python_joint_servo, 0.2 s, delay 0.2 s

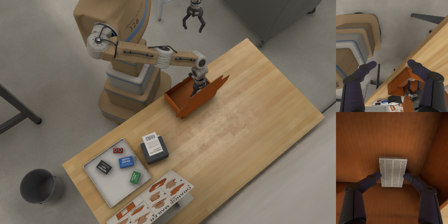R joints 77 -15 -131 26 -58 14 86, 514 -135 24, 17 -12 -98, 54 84 0, 48, tips 0 -32 146, 0 33 146. L joints 85 45 -91 121 -70 -7 -16, 348 194 157, 10 -29 -95, 100 2 10, 69, tips 0 43 146, 0 -43 146. Torso joints 570. Base. Camera 535 -866 1613, -10 33 -94, 94 34 3
right.servo_j([1.341, -0.261, -2.291, 0.453, -1.011, 0.238, 1.499])
right.gripper.move(0.048)
right.move_thumb(0.000, -0.032, 0.146)
right.move_index(0.000, 0.033, 0.146)
left.servo_j([1.485, 0.793, -1.593, 2.112, -1.216, -0.126, -0.279])
left.gripper.move(0.069)
left.move_thumb(0.000, 0.043, 0.146)
left.move_index(0.000, -0.043, 0.146)
torso.move(0.570)
base.move(0.000, 0.000, 0.000)

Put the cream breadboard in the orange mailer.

right.servo_j([1.310, -0.289, -2.336, 0.389, -0.992, 0.274, 1.499])
right.gripper.move(0.058)
right.move_thumb(0.000, -0.038, 0.146)
right.move_index(0.000, 0.038, 0.146)
left.servo_j([1.485, 0.791, -1.593, 2.108, -1.216, -0.124, -0.281])
